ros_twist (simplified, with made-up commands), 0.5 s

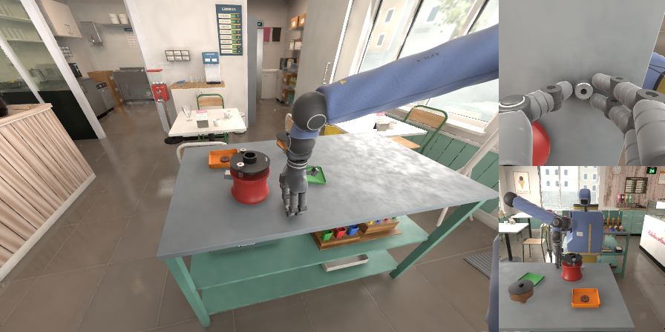R 547 -214 862, 0 -1 -100, -100 -9 0, 25, tips 0 -25 177, 15 23 178, -15 23 178. Camera 143 -16 1335, 82 -10 -57, -12 -99 0

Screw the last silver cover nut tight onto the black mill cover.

twist: {linear: {x: 0.000, y: 0.000, z: 0.000}, angular: {x: 0.00, y: 0.00, z: 0.00}}
gripper: {position: 0.009}
thumb: {thumb_x: 0.000, thumb_y: 0.017, thumb_z: 0.000}
index: {index_x: 0.000, index_y: -0.018, index_z: 0.000}
middle: {middle_x: 0.000, middle_y: -0.014, middle_z: 0.000}
